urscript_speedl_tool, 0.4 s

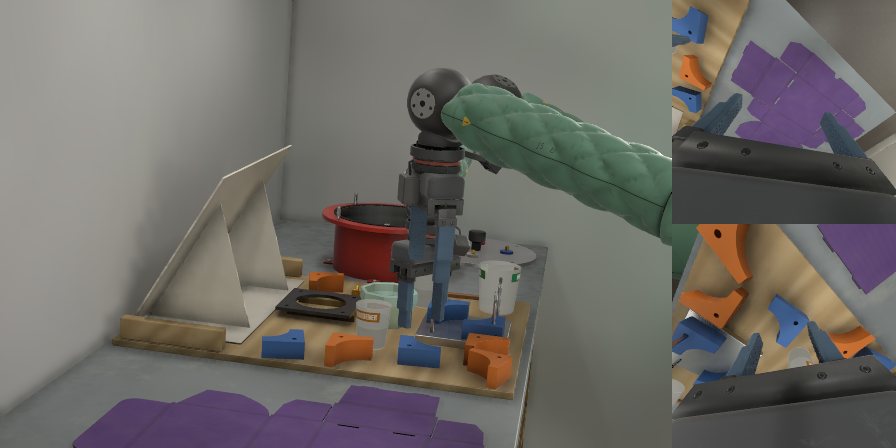R 165 490 1674, 1 100 0, -74 0 -68, 64. L 144 342 1426, 0 100 0, 19 0 -98, 110. Base. Camera 576, 1 21 98, 100 -7 0

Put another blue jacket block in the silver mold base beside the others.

speedl(in_tool([-0.002, 0.029, 0.026, 0.00, 0.01, 0.10]), a=5) # right
rq_move(107) # right
speedl(in_tool([0.000, 0.000, 0.000, 0.00, 0.00, 0.00]), a=5) # left
rq_move(0) # left
set_base([0.000, 0.000, 0.000])
